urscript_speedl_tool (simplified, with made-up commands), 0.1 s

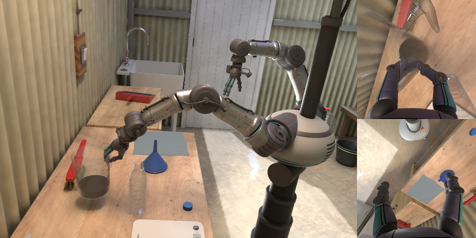R 244 327 1128, 0 100 0, -68 0 -73, 83, tips 0 -50 96, 8 49 97, -8 49 97. L -188 512 849, -49 86 15, 83 41 38, 0, tips 0 4 95, 8 -6 97, -8 -6 95. Camera 676, 3 38 92, 100 -8 0

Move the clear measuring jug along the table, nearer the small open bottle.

right: speedl(in_tool([0.000, 0.000, 0.000, 0.00, 0.00, 0.00]), a=5)
right: rq_move(0)
right: set_thumb([0.000, 0.000, 0.000])
right: set_index([0.000, 0.000, 0.000])
right: set_middle([0.000, 0.000, 0.000])
left: speedl(in_tool([0.096, 0.142, 0.046, -0.02, 0.04, 0.07]), a=5)
left: rq_move(254)
left: set_thumb([0.000, 0.000, 0.000])
left: set_index([0.000, 0.000, 0.000])
left: set_middle([0.000, 0.000, 0.000])
